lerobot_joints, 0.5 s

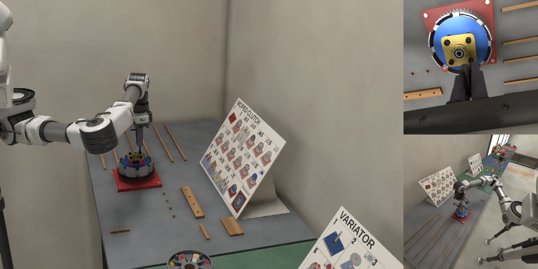R joints 55 98 -78 120 -77 97 -115, 644 44 144, 0 0 -100, -3 100 0, 4. Torso joints 645. Base. Camera 347 -1602 903, 28 87 -40, 95 -30 3
{"j1.pos": 54.7, "j2.pos": 97.6, "j3.pos": -78.1, "j4.pos": 120.1, "j5.pos": -77.1, "j6.pos": 96.5, "j7.pos": -114.8, "grip.pos": 4, "t1.pos": 644.7, "forward.pos": 0.0, "left.pos": 0.0, "turn_left.pos": 0.0}

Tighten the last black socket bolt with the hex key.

{"j1.pos": 55.7, "j2.pos": 103.6, "j3.pos": -81.3, "j4.pos": 120.2, "j5.pos": -73.8, "j6.pos": 90.6, "j7.pos": -54.0, "grip.pos": 0, "t1.pos": 644.6, "forward.pos": 0.2, "left.pos": 0.0, "turn_left.pos": 0.0}
